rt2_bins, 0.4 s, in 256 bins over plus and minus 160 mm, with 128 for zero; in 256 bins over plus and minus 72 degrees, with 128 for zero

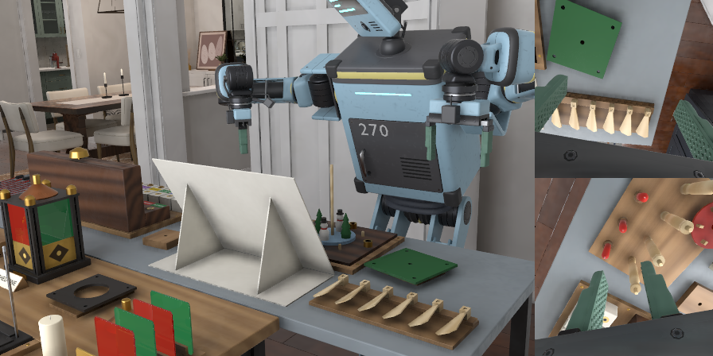R 340 -358 221, 0 1 -100, 71 71 1, 36. L 450 330 281, 0 0 -100, 11 99 0, 110. Base. Camera 1658 788 551, -76 -61 -24, -62 78 -4

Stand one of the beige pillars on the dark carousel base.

0 136 145 124 128 128 150 163 128 128 128 128 128 128 0 128 128 128
